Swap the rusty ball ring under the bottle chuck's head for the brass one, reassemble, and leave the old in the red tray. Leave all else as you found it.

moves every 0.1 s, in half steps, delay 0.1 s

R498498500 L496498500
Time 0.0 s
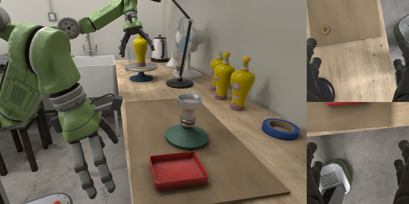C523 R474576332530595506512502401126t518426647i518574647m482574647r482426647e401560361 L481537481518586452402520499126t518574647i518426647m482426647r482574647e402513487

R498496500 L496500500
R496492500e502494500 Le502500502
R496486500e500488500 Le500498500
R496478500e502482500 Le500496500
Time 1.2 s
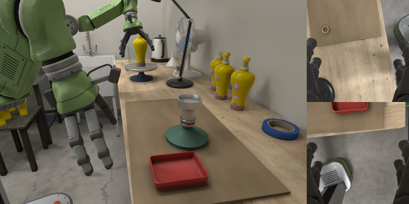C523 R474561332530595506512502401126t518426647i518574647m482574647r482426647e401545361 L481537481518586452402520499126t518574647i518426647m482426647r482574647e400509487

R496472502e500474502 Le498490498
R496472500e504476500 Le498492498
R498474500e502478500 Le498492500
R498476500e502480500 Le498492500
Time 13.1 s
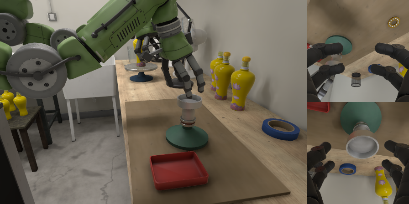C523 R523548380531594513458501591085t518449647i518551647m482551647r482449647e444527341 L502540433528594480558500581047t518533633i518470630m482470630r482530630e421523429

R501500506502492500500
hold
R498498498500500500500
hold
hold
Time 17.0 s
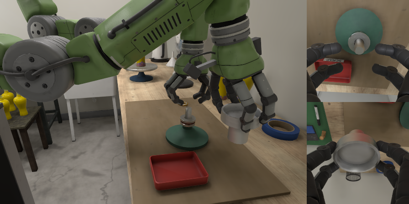C523 R544547334530595509473500596059t519461646i518536646m482536646r482460646e455522327 L527563384500600500597500525047t518532631i518469630m482468630r482532630e454514407

hold
hold
hold
L500520502
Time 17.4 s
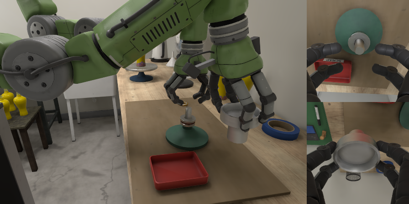C523 R544547335530595508473500596059t519461646i518536646m482536646r482460646e455522327 L527563384500600500597500526047t518532631i518469630m482468630r482532630e454514407

L500540502
L498552502
L496552502500500500500
L496546502
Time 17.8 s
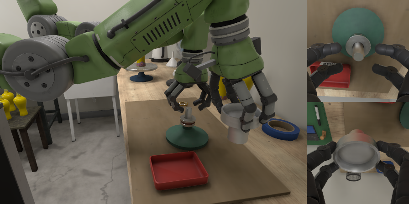C523 R544547334530595508473500596059t519461646i518536646m482536646r482460646e455522327 L528572384500600500597500526047t518532631i518469630m482468630r482532630e454519407

L498534502t500498500i500503500m500503500r500497500
L498518502t500496500i500505500m500505500r500495500
L496506502
Ri501477495m501475494r501525495 Lt500494500i500505500m500505500r500495500
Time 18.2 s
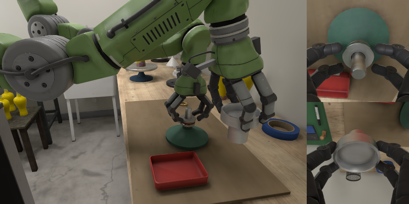C523 R544547334530595508473500596059t519461646i518536646m482536646r482460646e455522327 L528578384500600500597500526041t518529631i518472630m482471630r482529630e454521407

Li500505500m500505500r500495500
Lt500496500i500505500m500505500r500498500
Ri501476495m501475494r501525495 Lt500502500i500499500m500505500r500501500
Rt499517497i501477495m501475494r501525495 Lt500500499i500503499m500502499r500497499
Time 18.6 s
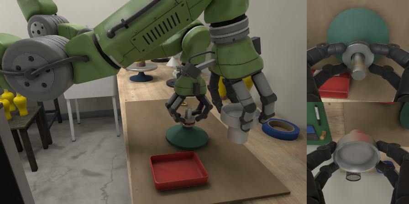C523 R544547334530595508473500596059t519461646i518536646m482536646r482460646e455522327 L528578384500600500597500526035t518526631i518475631m482476631r482527631e454522407

Ri501477495m501475494r501525495 Lt500498498i500506497m500505497r500493497
Ri501477495m501475494r501525495 Lm500505497r500492497
Ri501477495m501475494r501525495
Ri501477495m501475494r501525495 Lr500493498
Ri501477495m501475494r501525495
Ri501477495m501475494r501525495 Li500506498
Ri501477495m501475494r501525495 L496498502m500506498
Ri501477495m501475494r501525495
Ri502477495m501475494r502525495 Lt500497499r500492498
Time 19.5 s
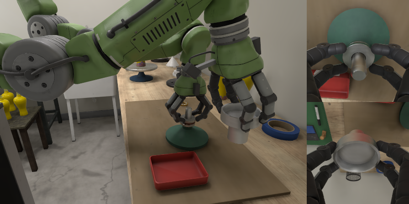C523 R544547334530595508473500596059t519461646i518536646m482536646r482460646e455522327 L528578384500600500597500526034t518526631i518476630m482476630r482526631e454522407

Ri502477495m502475494r502525495
Ri502477495m502475494r502525495 Lr500492497
Ri502477495m502475494r502525495 L496492502
Ri502477495m502475494r502525495 L496480502
Ri502477495m502475494r502525495 L498464502t500497498i500507497
Ri502477495m502475494r502525495 L496448502
Ri502477495m502475494r502525495 L495432507
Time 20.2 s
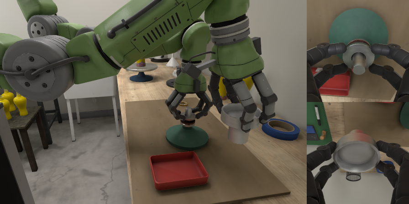C523 R544547334530595508473500596059t519461646i518536646m482536646r482460646e455522327 L528573384500600500597500526034t519526630i518476630m482476631r482526631e454519407

Ri502477495m502475494r502525495 L493418513t500496499i500508497m500507497r500491497
Ri502477495m502475494r502525495 L489432529m500508497r500490496
Ri502477495m502475494r502525495 L481466552
Ri502477495m502475494r502525495 L477512567t500496498
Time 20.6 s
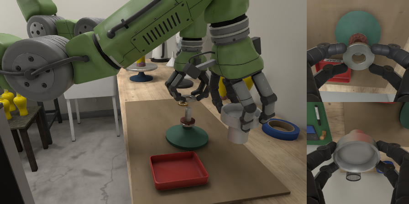C523 R544547334530595508473500596059t519461646i518536646m482536646r482460646e455522327 L526559388501600500597499526033t519525630i518476630m482476631r482526631e452514410

Ri502477495m502475494r502525495 L477552567
Ri502477495m502475494r502525495 L478576563e475544529
Ri502477495m502475494r502525495 L478584561e473542527
Ri502477495m502475494r502525495 L482582554
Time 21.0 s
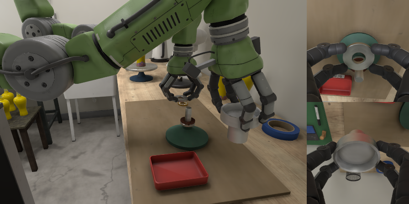C523 R544547335530595508473500596059t519461646i518536646m482536646r482460646e455522327 L523569400500600500597500526033t519525630i518476630m482476631r482526631e448520415

Ri502477495m502475494r502525495 L483580550
Ri502477495m502475494r502525495 L486574536
Ri502477495m502475494r502525495 L490564519
Ri502477495m502475494r502525495 L495548507
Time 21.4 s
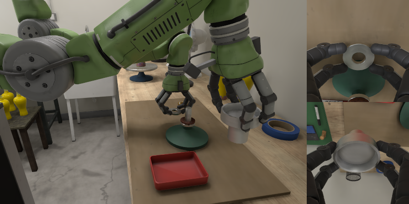C523 R544547334530595508473500596059t519461646i518536646m482536646r482460646e456522327 L520586411500600500597500526033t519525630i518476630m482476631r482526631e443529419

Ri502477495m502475494r502525495 L498536500
Ri502477495m502475494r502525495 L498524500t500498499i500504498m500504498r500495498
Ri502477495m502475494r502525495 L498510500t499500500i500501500m500501500r500499500
Ri502477495m502475494r502525495 L496502500t500501500i500499500m500499500r500501500
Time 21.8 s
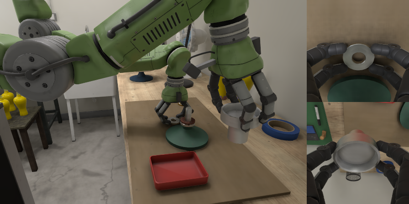C523 R544547334530595508473500596059t519461646i518536646m482536646r482460646e455522327 L520595411500600500597500526033t519525630i518476630m482476631r482526631e442532419

Ri502477495m502475494r502525495 L496502500t500502500i500498500m500498500r500502500
Ri502477495m502475494r502525495 Lt500503500i500497500m500497500r500503500
Ri502477495m502475494r502525495 Lt500503500i500497500m500496500r500503500
Ri502477495m502475494r502525495 Lt500504500i500494500m500494500r500506501
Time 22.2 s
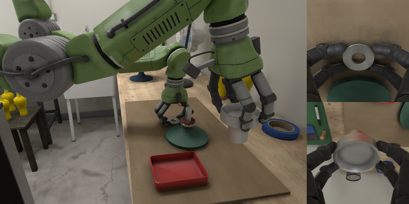C523 R544547334530595508473500596059t519461646i518536646m482536646r482460646e456522327 L520596411500600500597500526037t518527630i518474630m482474631r482528631e442532419

Ri502477495m502475494r502525495 Lm500494500r500506501
Ri502477495m502475494r502525495 Lr500506501
Ri502477495m502475494r502525495 Lm500498500
Ri502477495m502475494r502525495
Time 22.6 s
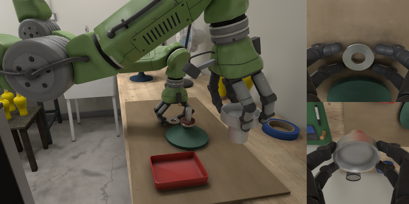C523 R544547334530595508473500596059t519461646i518536646m482536646r482460646e456522327 L520596411500600500597500526046t518531630i518469631m482469631r482532631e442532419

Ri502477495m502475494r502525495 L498492502
Ri502477495m502475494r502525495 L498482502r500502501
Ri502477495m502475494r502525495 L498466498r500499500
Ri502477495m502475494r502525495 L497450494r500497499
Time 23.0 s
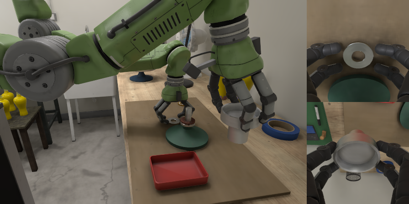C523 R544547335530595508473500596059t519461646i518536646m482536646r482460646e456522327 L520592411500600500597500526047t518531630i518468631m482468631r482535632e442531419

Ri502477495m502475494r502525495 L504438479
Ri503477495m502475494r503525495 L513434454
Ri503477495m503475494r503525495 L519434434
Ri503477495m503475494r503525495 L520434423r500499500
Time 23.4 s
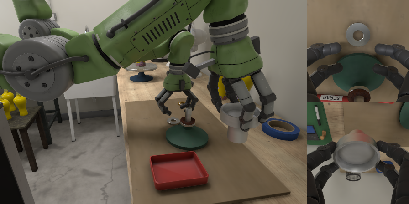C523 R544547335531595508473500596059t519461646i518536646m482536646r482460646e455522327 L521581404500600500597500526047t518531630i518468631m482468631r482532631e444527417

Ri503477495m503475494r503525495 L520436425
Ri503477495m503475494r503525495 L519442432
Ri503477495m503475494r503525495 L514452444
Ri503477495m503475494r503525495 L508462459
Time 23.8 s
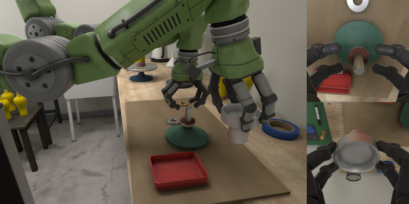C523 R544547334530595508473500596059t519461646i518536646m482536646r482460646e455522327 L527567388500600500597500526047t518531630i518468631m482468631r482532631e453517409

Ri503477495m503475494r503525495 L504476477
Ri503477495m503475494r503525495 L499490492
Ri503477495m503475494r503525495 L498496500
Ri503477495m503475494r503525495
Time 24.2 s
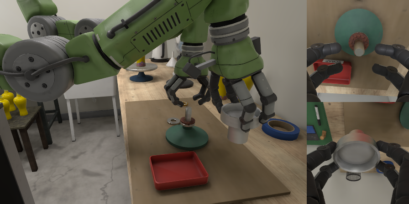C523 R544547334530595508473500596059t519461646i518536646m482536646r482460646e455522327 L527564384500600500597500526047t518531630i518468631m482468631r482532631e454515407

Ri503477495m503475494r503525495
Ri503477495m503475494r503525495 L498510502
Ri503477495m503475494r503525495 L498530500
Ri503477495m503475494r503525495 L498546500
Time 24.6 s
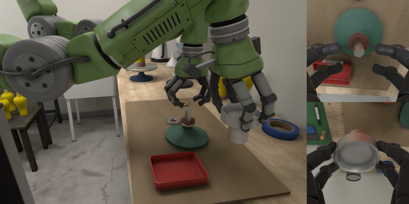C523 R544547334530595508473500596059t519461646i518536646m482536646r482460646e455522327 L528567384500600500597500526047t518531630i518468631m482468631r482532631e454516407

Ri503477495m503475494r503525495 L498556500
Ri503477495m503475494r503525495 L498554502
Ri503477495m503475494r503525495 L496542502
Ri503477495m503475494r503525495 L496526502t500496500i500505500m500505500r500495500
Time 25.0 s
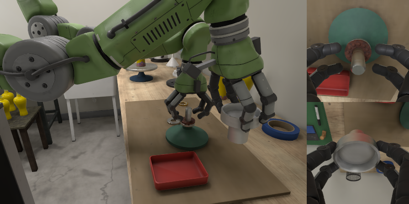C523 R544547334530595508473500596059t519461646i518536646m482536646r482460646e455522327 L528578384500600500597500526047t518531630i518468631m482468631r482532631e454522407

Ri503477495m503475494r503525495 L496510502
Ri503477495m503475494r503525495 L496502502t500495500i500505500m500505500r500495500
Ri503477495m503475494r503525495 Lt500495500i500505500m500505500r500495500
Ri503477495m503475494r503525495 Li500505500m500505500r500495500
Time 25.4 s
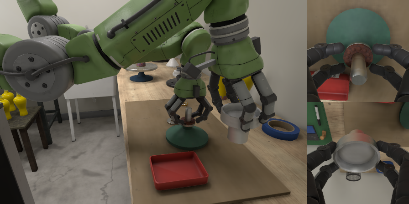C523 R544547334530595508473500596059t519461646i518536646m482536646r482460646e455522327 L528580384500600500597500526036t518526630i518474630m482474631r482526631e454522407

Ri503477495m503475494r503525495 Li500505500m500505500r500495500
Ri503477495m503475494r503525495 Lt500498500i500505500m500505500r500500499
Ri503477495m503475494r503525495 Lt500498500i500501500m500505500r500501500
Ri503477495m503475494r503525495 Lt500502501m500501500r500499500
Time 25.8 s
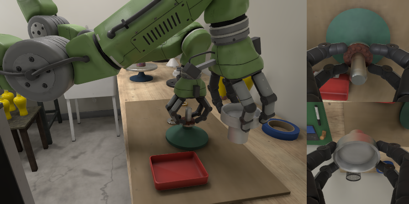C523 R544547334530595508473500596059t519461646i518536646m482536646r482460646e455522327 L528580384500600500597500526030t518524631i518478631m482478631r482525631e454522407

Ri503477495m503475494r503525495 Lt500499499i500503498m500503498r500494498
Ri503477495m503475494r503525495 Lt500497498i500507497m500506497r500491497
R495496492500502498500i503477495m503475494r503525495 L496494500r500492497
R491496475i503477495m503475494r503525495 L496482500
R487496457500504500500i503477495m503475494r503525495 L498464500
R484496441500508500500i503477495m503475494r503525495 L498446502
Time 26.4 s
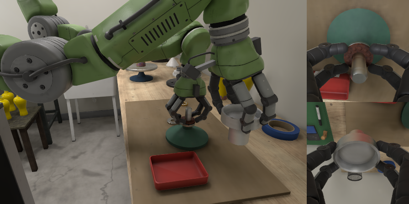C523 R543547331531595508475500597059t519461646i518536646m482536646r482460646e454523326 L528578384500600500597500526030t518524630i518478630m482478631r482525631e454521407

R481496432500510500500i503477495m503475494r503525495 L498432500m500507497r500491497
R480496428500508500500i503477495m503475494r503525495 L496422500i500508497m500508497
R480498430500508500500i503477495m503475494r503525495e490494477 L490434479t500496498i500509496m500509496r500490496e510474497
R481498432498508500500i503477495m503475494r503525495 L478466440r500489496
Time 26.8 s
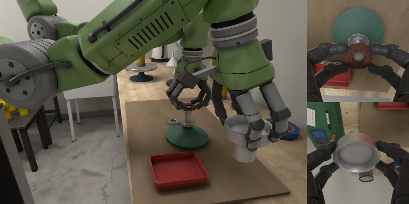C523 R540547316531595507480500598059t519461646i518536646m482536646r482460646e451523321 L528563384501600500597499526030t518524630i518478630m482478631r482525631e454515406

R482496429498508500500i504477495m503475494r504525495e497498488 L470490411e496482458
R482498429500508500500i504477495m504475494r504525495 L467498401e493482454
R483496437500508500500i504477495m504475494r504525495 L467498401
R485498453498506500500i504477495m504475494r504525495 L466504403
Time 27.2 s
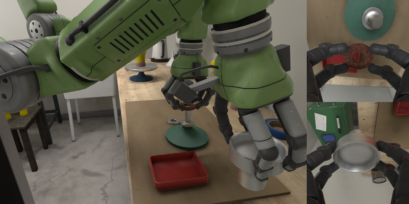C523 R537547301532595505486500599059t519461646i518536646m482536646r482460646e450523316 L522561365500600500597500526030t518524630i518478630m482478631r482525631e453513397

R491494473498504500500i504477495m504475494r504525495 L468514407
R495496490t498517497i504477495m504475494r504525495 L469536415
Ri504477495m504475494r504525495 L477556436
Rt499517497i504477495m504475494r504525495 L484570459
